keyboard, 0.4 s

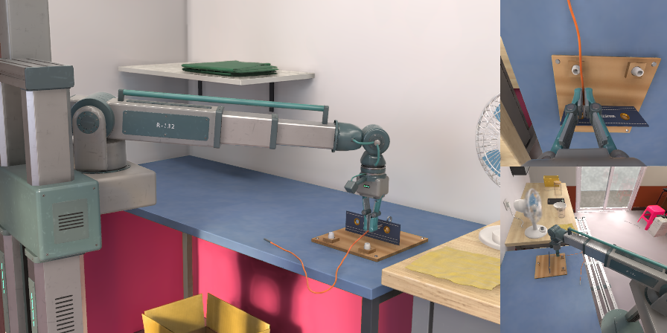R 316 552 1757, 0 100 0, -74 0 67, 3. Base. Camera 622, 0 22 98, 100 0 0

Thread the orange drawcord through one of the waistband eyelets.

> d1 f7 e2 x3
